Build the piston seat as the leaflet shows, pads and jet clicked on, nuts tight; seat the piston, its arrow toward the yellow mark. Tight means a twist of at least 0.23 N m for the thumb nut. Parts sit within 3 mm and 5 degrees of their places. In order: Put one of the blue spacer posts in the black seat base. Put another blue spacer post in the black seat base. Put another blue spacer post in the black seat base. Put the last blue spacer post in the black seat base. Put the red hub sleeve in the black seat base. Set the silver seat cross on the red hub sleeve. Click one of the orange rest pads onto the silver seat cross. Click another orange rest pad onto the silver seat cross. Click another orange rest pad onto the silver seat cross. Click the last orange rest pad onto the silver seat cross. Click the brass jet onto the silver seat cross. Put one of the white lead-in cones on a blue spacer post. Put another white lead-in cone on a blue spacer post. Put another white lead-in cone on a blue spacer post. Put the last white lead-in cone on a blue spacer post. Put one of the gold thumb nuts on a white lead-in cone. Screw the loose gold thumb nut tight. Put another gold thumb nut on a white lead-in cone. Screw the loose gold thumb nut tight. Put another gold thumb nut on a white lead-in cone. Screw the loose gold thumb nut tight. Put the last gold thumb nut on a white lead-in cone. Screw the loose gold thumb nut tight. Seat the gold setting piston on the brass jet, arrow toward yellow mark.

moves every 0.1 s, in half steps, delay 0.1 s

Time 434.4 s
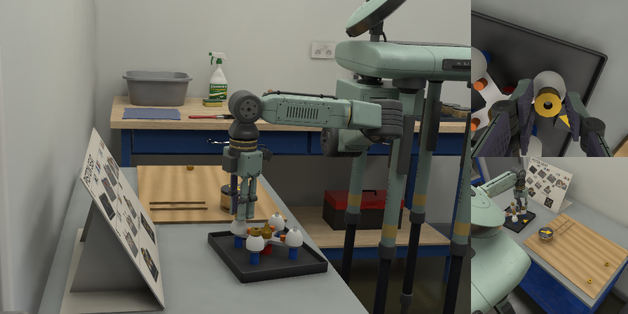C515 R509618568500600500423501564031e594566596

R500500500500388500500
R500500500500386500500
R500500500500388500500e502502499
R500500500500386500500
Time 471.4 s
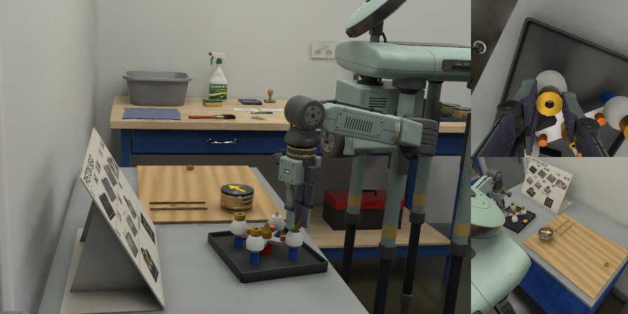C515 R541618554500600500414500449024e617577598

R499502498500608500500e502492503
R499502498500608500500
R499502498500612500500e496514495
R499502498500610500500e502492503
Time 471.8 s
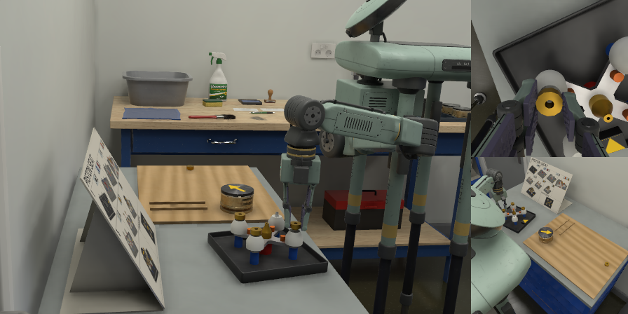C515 R541618554500600500403500522024e617577598

R499502498501610502500e504488505
R499502498500608500500
R497502500500608500500e500514497
R497502500501608502500e501498502
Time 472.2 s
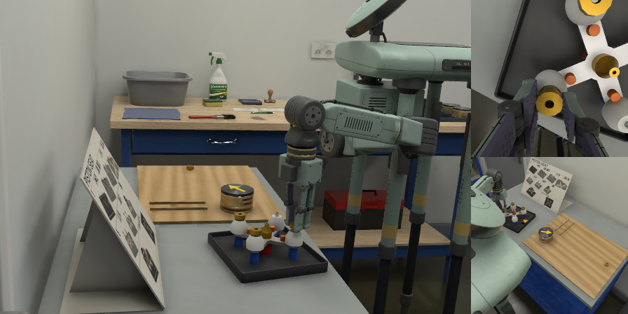C515 R541618554500600500447500585024e617577598

R498502501500610500500e504488505
R498502501500610500500e501496502
R498502501501608502500
R498502501501610502500e499516496
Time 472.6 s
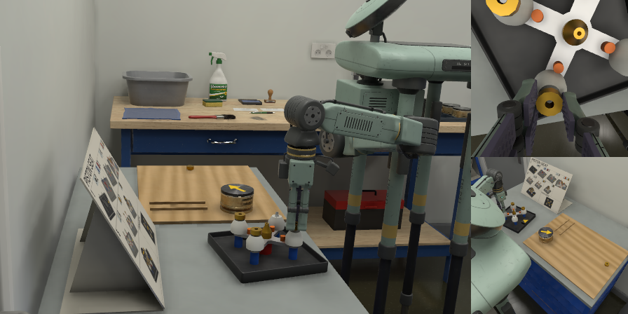C515 R541618554501600500511500599024e617576598

R498502501500612500500e502492503
R498502501500610500500e504488505
R498502501500608500500
R498502501500610500500e499514496
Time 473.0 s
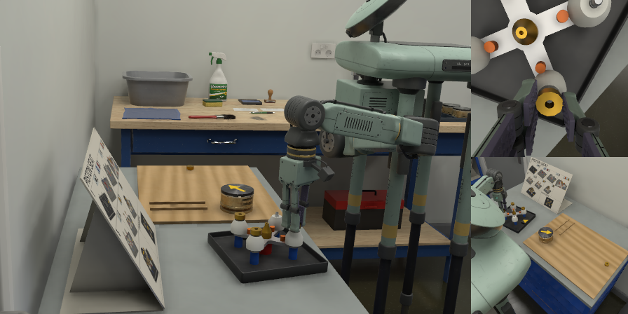C515 R541618554500600500583500556024e617576598

R498502501501610502500e500498500
R500502500501608502500e500486503
R500502500500608500500
R500502500500610500500e500512497
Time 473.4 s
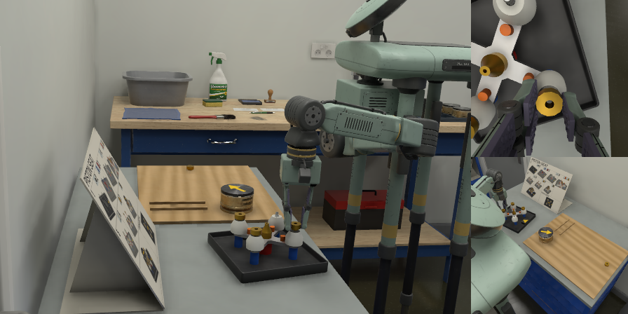C515 R541618554500600500598500482024e617576598

R500502500500604500500
R500502500500584500500e498510497
R500502500500556500500
R500502500500528500500
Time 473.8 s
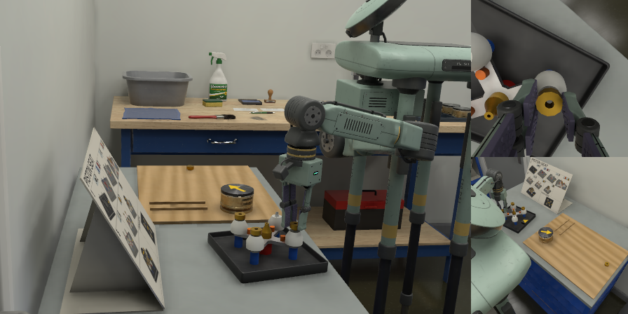C515 R541618554500600500571500429024e617578598

R500502500500510500500
hold
hold
R500502500500482500515
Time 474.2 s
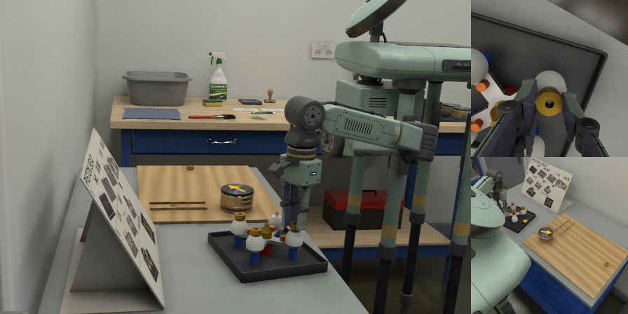C515 R541618554500600500561500421024e617579598

R500502500500462500507
R500502500500430500500e502488503
R500500500500404500500
R500498500500392500500e502478506
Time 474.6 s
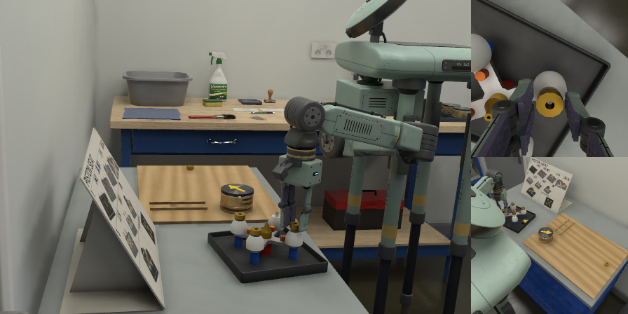C515 R541618554500600500579500439031e617578598

R500500500500386500500
R502498499500388500500e503478508
R501500502500388500500
R500498500500390500500e501476509
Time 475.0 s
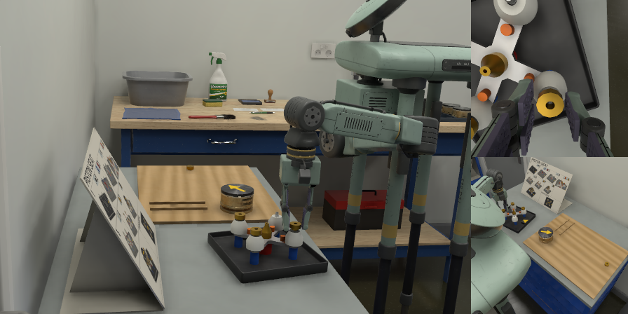C515 R541618554500600500599500513031e617574599

R500500500500388500500
R502498499500388500500e503474510
R500500500500388500500
R500500500500388500500e499474508
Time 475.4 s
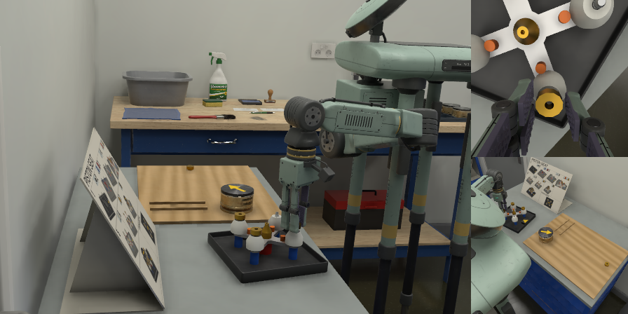C515 R541618554500600500554500584031e617568601

R498500501500386500500
R500498500500388500500e500494503
R498500501500388500500
R499500498500386500500
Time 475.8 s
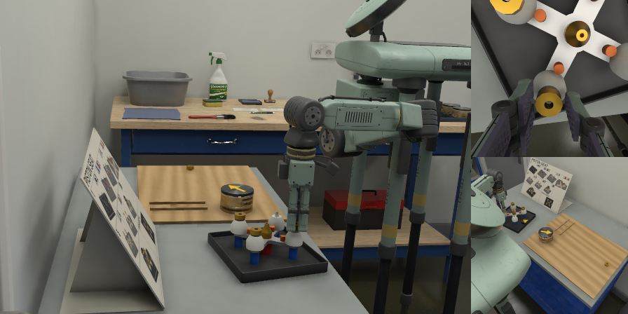C515 R541618554501600500487500599031e617566602

R500498500500388500500e502502499
R500498500500390500500
R500502500500390500500
R500500500500388500500e500502500
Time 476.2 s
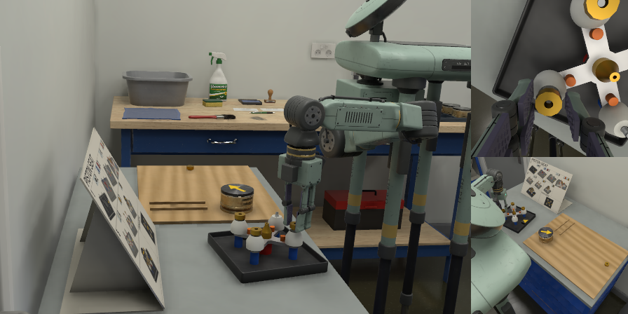C515 R541618554500600500420500560031e617566601

R500500500500388500500
R500500500500390500500
R499500498500388500500e502504499
R500500500500388500500
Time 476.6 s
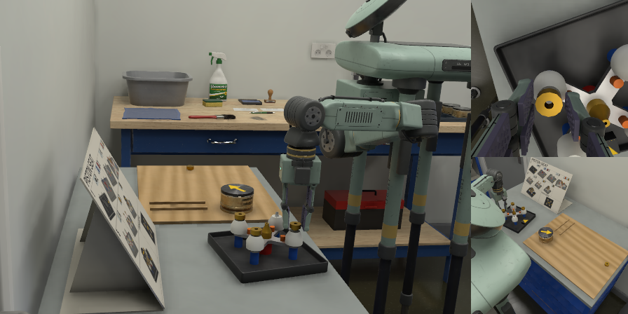C515 R541618554500600500401500486031e617565602

R500500500500388500500
R500498500500388500500e500502500
R500500500500388500500
R502502499500388500500
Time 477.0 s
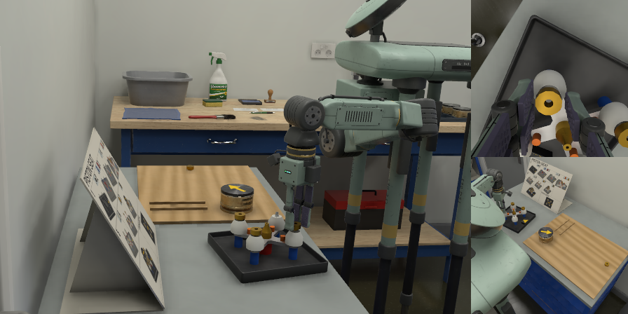C515 R541618554500600500449500414031e617566602

R502500499500394500500e500498500
R500498500500416500500
R500500500500444500487
R500500500500488500500
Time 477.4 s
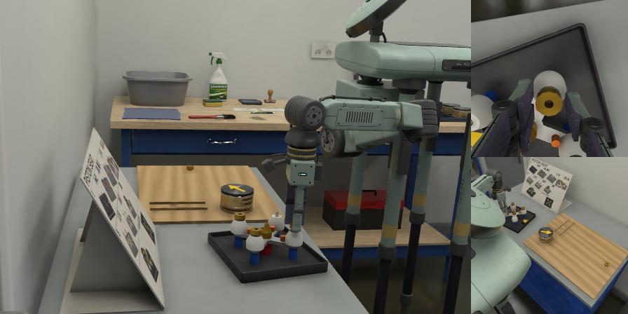C515 R541618554500600500513500401031e617565602

R500500500500526500500
R500500500500568500500
R500500500500596500500
R500500500500612500500e501524492
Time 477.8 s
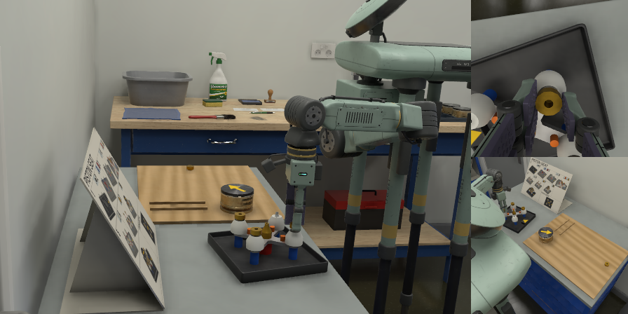C515 R541618554500600500487500401024e617569601

R500500500500612500500
R500500500500614500500e500520493
R500500500500614500500
R500500500500612500500e501520494
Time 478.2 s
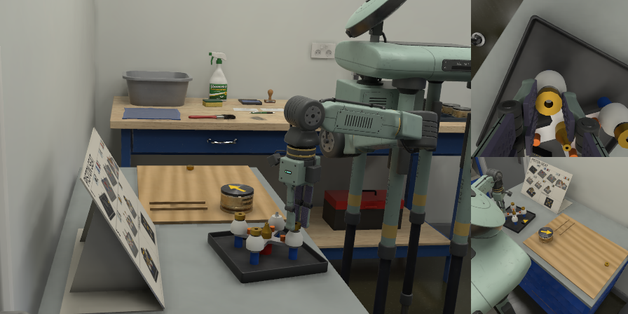C515 R541618554500600500420500440024e617573599

R500500500500614500500
R500500500500612500500e499516496
R500500500500612500500
R500500500500610500500e502492503
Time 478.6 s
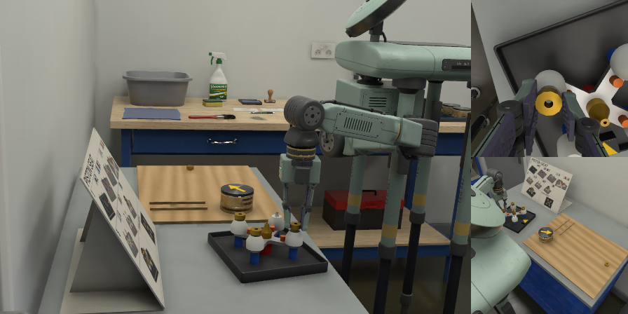C515 R541618554500600500400500505024e617577598

R500500500500614500500e505486506
R500500500500614500500
R500500500500614500500e500514497
R500500500501614502500e500498500
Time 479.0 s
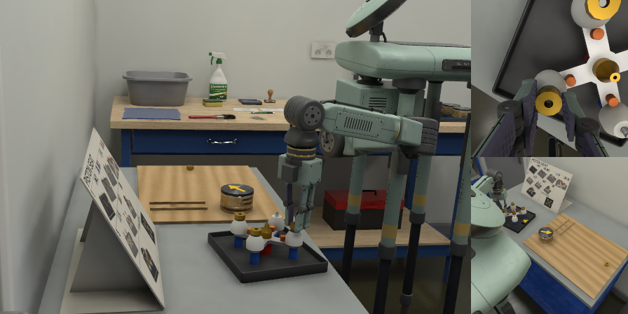C515 R541618554501600500441500581024e617577598

R500500500501612502500e502490503
R499500498500614500500e501496502
R499500498500614500500
R499500498500614500500e499506498
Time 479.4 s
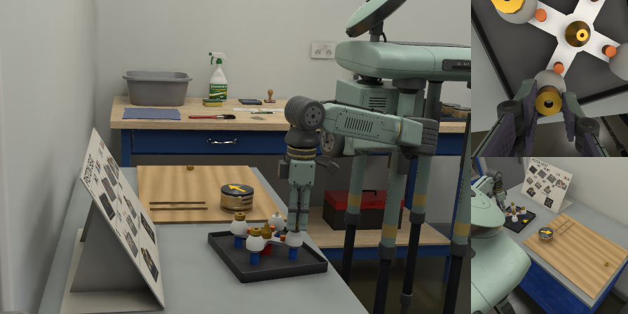C515 R541618554501600500516500599024e617577598

R500500500500612503500e504486505
R500500500501612502500
R499500498500612500500e499506498
R497500500500614500500
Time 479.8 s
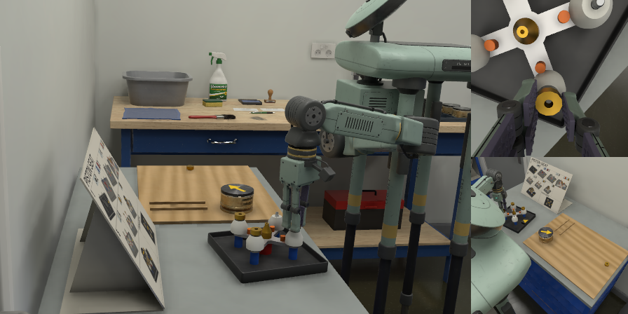C515 R541618554500600500582500558024e617577598

R498502501500612500500e502492503
R498502501501612502500e504486505
R500502500501612502500
R498500501500614500500e499516496
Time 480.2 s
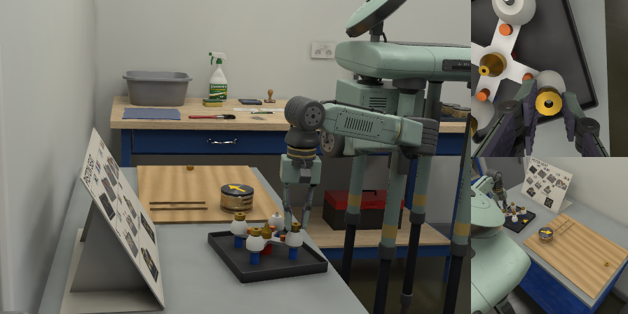C515 R541618554500600500598500482024e617576598

R498500501500608500500
R498500501501586502500e500512497
R498500501501558502500
R500500500500530500500
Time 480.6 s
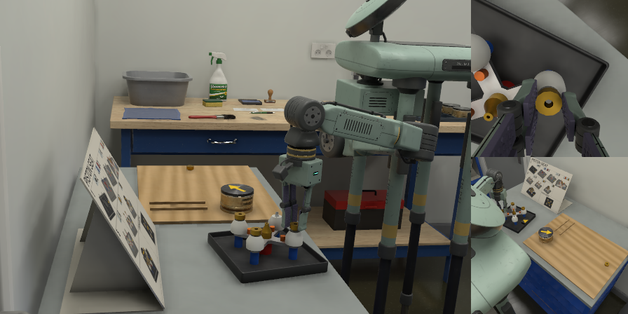C515 R541618554500600500569500428024e617579597

hold
hold
hold
R500500500500482500515
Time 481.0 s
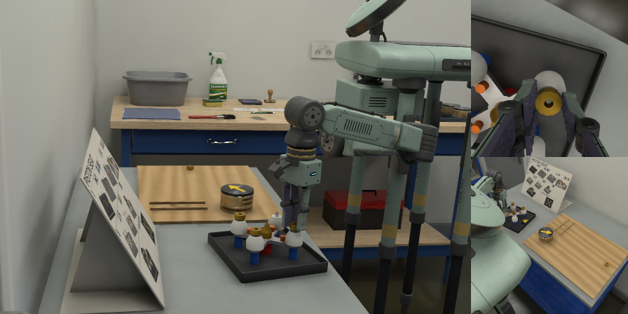C515 R541618554500600500559500419024e617579597

R500500500500462500507
R500500500500430500500e500488503
R501500502500406500500
R501500502500392500500e506480508
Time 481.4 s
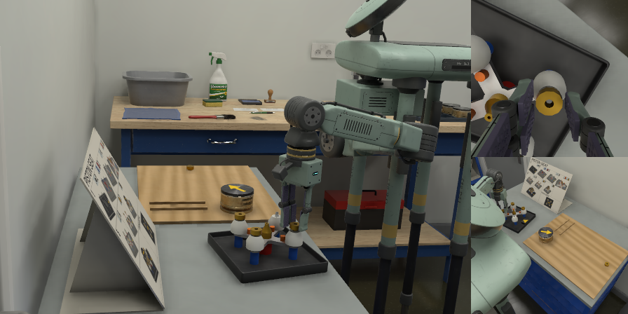C515 R541618554500600500583500444031e617578598

R500500500500388500500
R500500500500388500500e502480506
R498500501500386500500
R501500502500388500500e503478508
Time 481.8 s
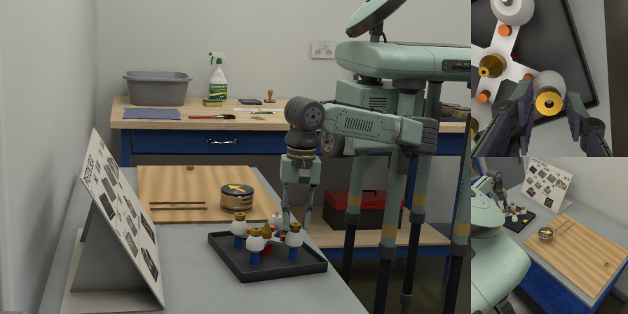C515 R541618554500600500599500510031e617575599

R500500500500386500500
R500498500500386500500e501476509
R500500500500390500500e499474508
R500500500500386500500
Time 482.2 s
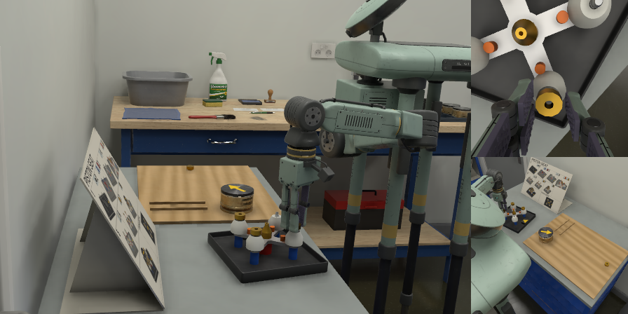C515 R541618554500600500563500578031e617571600

R500500500500386500500e497472510
R500500500500390500500
R500500500500386500500e500500500
R500500500500388500500
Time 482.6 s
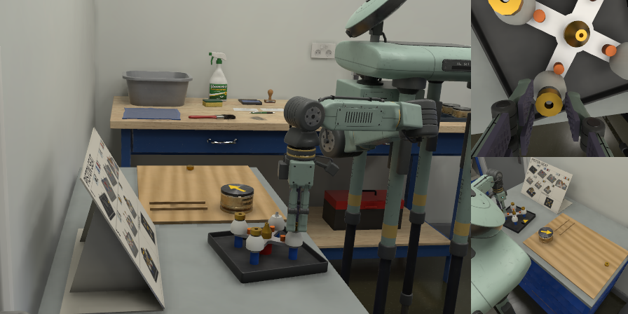C515 R541618554500600500478500598031e617566602

R499500498500388500500e502506499
R499498498500386500500
R498500501500388500500
R500500500500386500500e500500500
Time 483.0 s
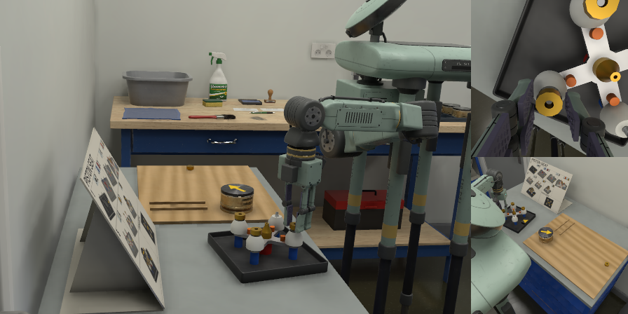C515 R541618554500600500416500554031e617565602

R500500500500386500500e500508497
R502502499500388500500
R500500500500388500500e500498500
R500500500500386500500e500500500
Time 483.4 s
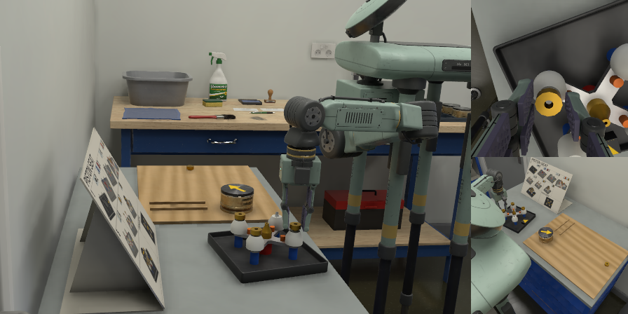C515 R541618554500600500401500487031e617566602

R500500500500388500500
R500500500500390500500e500500500
R500498500500386500500
R502500499500386500500
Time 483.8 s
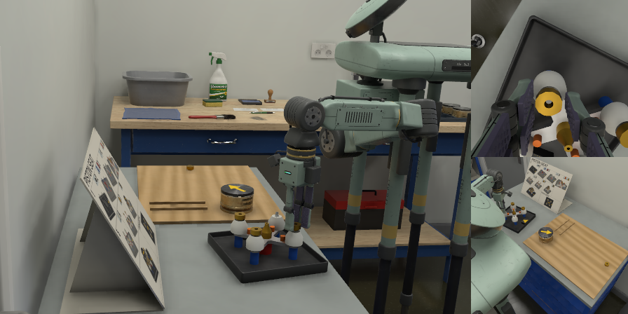C515 R541618554500600500439500420031e617566602

R502500499500392500500e500500500
R500500500500414500500e501514494
R500502500500446500487
R500500500500488500500
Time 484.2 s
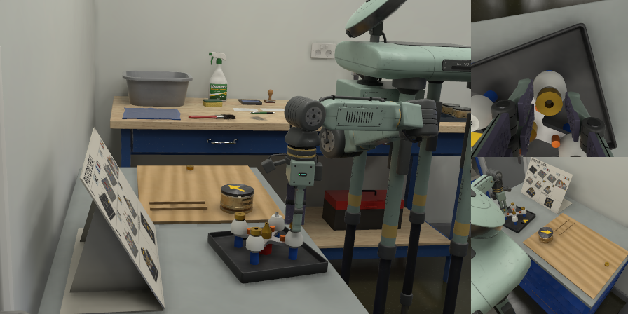C515 R541618554500600500509500400031e617566602

R500500500500526500500
R500500500500566500500
R498500501500596500500e500520493
R498500501500610500500
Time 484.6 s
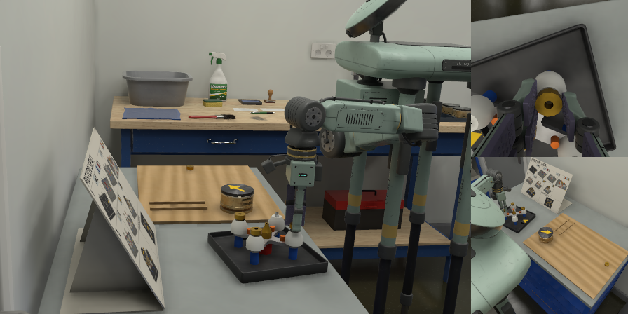C515 R541618554500600500487500401024e617569600

R498500501500612500500e500522493
R498500501500612500500
R498500501500614500500e500522493
R498500501501616502500e501518494
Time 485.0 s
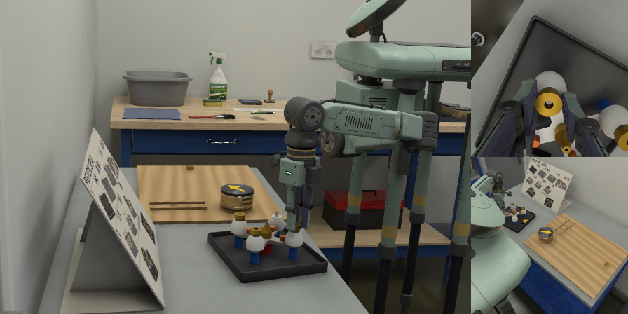C515 R541618554500600500420500440024e617574599

R498500501501612502500
R500500500500612500500e498520494
R500500500500610500500e499508498
R500500500500614500500e501486504
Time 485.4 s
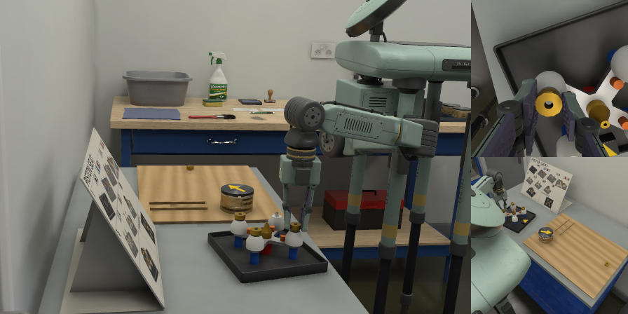C515 R541618554500600500400500504024e617577598

R500500500500614500500
R500500500500612500500e502506499
R500500500500610500500
R500500500500612500500e502490503
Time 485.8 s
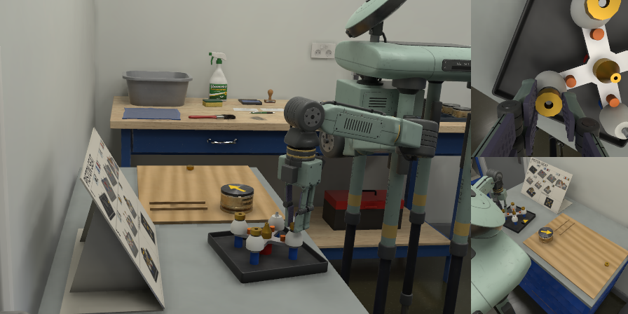C515 R541618554500600500434500575024e617577598

R500500500500612500500e504488505
R500500500500614500500e501496502
R500500500500614500500
R500500500500612500500e500500500
